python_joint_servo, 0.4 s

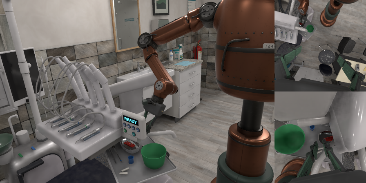R joints 25 70 -80 116 13 -65 -101, 429 -415 122, 37 -26 -89, 0 -96 28, 21. L joints 113 14 -54 54 98 -115 69, 579 -106 733, 0 0 -100, 0 100 0, 138. Torso joints 731. Camera 1113 188 676, -70 -64 -34, -66 75 -7
right.servo_j([0.444, 1.216, -1.396, 2.032, 0.223, -1.127, -1.766])
right.gripper.move(0.021)
left.servo_j([1.965, 0.248, -0.936, 0.943, 1.710, -2.010, 1.203])
left.gripper.move(0.138)
torso.move(0.731)

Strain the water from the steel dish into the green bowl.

right.servo_j([0.438, 1.183, -1.401, 1.962, 0.211, -1.089, -1.769])
left.servo_j([1.965, 0.247, -0.936, 0.942, 1.710, -2.010, 1.202])
